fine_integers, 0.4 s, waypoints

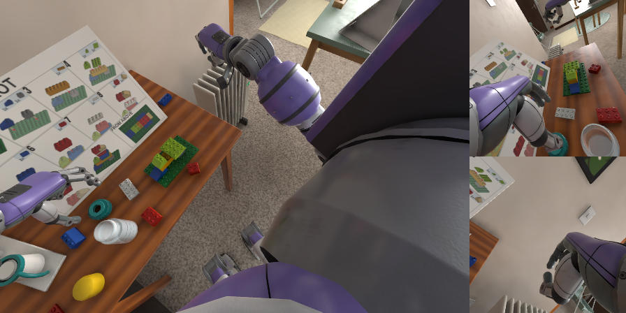R 562 -298 162, 55 -11 -82, 83 8 55, 1, tips 17 35 106, 18 59 108, 6 44 74, -10 40 66. L 398 177 128, -4 -5 -100, -67 74 -1, 68, tips 15 -5 124, 24 -89 126, 6 -88 126, -10 -40 66. Base. Head -40 66. Camera 121 -38 538, 31 -26 -91, -64 -77 0
56182,-29755,16224,17973,18799,4307,116,1728,3503,10646,1816,5883,10838,650,4356,7388,-993,4028,6616,39795,17674,12762,11050,-28817,456,6841,1515,-506,12433,2398,-8861,12568,617,-8833,12553,-1028,-4017,6594,0,0,0,-6957,11517

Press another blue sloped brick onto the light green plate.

56177,-29750,16228,17976,18794,4296,112,1727,3467,10665,1811,5908,10836,639,4405,7455,-993,4031,6648,39730,23765,11503,17634,-25534,126,6870,1520,-500,12433,2403,-8879,12568,612,-8934,12550,-1030,-4016,6604,-13,10,2,-6952,11514
